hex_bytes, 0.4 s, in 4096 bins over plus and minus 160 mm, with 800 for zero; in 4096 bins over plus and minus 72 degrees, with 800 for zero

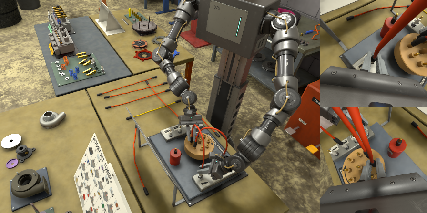R 176 937 782, 7 75 -66, -100 0 -10, 15. L 207 963 616, -63 73 26, 40 1 92, 15. Base. Camera 1876, 1 68 74, 100 -2 0

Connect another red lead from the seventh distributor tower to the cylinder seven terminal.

8008008008047FC801C69800800800800800800BFB7FE800801
